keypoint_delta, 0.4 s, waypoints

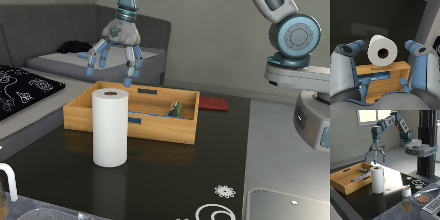R -140 228 919, -19 98 3, -60 -14 79, 141, tips 0 -80 157, 80 0 158, 0 80 158, -80 0 158. Camera 525, 3 35 94, 100 -7 0

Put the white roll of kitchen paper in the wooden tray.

R495515489499502497495498504t500500500i500500500m500500500r500500500
